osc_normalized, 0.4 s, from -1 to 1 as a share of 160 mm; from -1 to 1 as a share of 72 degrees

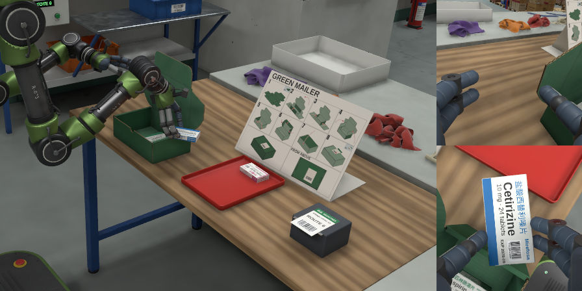R 537 -307 911, 22 -31 -92, -81 -59 0, 48, tips 0 -32 145, 12 32 147, -12 32 146. L 622 95 962, 82 -47 -31, -50 -87 0, 70, tips 0 44 145, 12 -43 146, -12 -43 146. Base. Camera -492 -1660 1748, 59 66 -46, 77 -64 7

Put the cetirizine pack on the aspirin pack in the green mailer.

[0.002, 0.585, -0.010, 0.000, 0.000, 0.417, 0.48, 0.000, 0.000, 0.000, 0.000, 0.000, 0.000, 0.000, 0.000, 0.000, 0.000, 0.000, 0.000, 0.000, 0.000, 0.000, -0.11, 0.000, 0.000, 0.000, 0.000, 0.000, 0.000, 0.000, 0.000, 0.000, 0.000, 0.000, 0.000]
